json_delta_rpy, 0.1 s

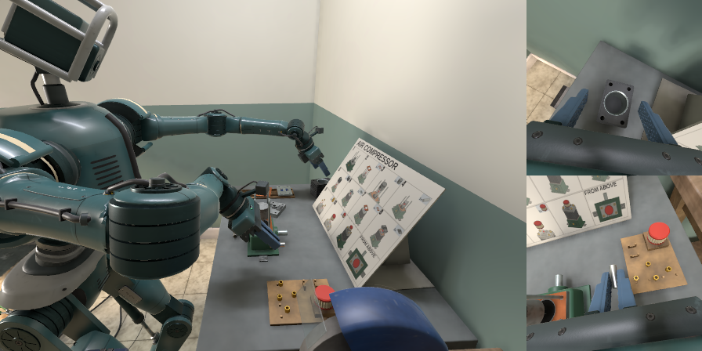R 482 -68 106, 66 0 -75, 0 -100 0, 11. L 713 387 113, 55 16 -82, 27 -96 -1, 78. Base. Camera 432 -598 497, 4 92 -38, 100 -5 -1

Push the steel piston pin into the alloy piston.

{"right": {"position": {"x": -17.8, "y": 14.2, "z": 3.4}, "grip": 0.07}}
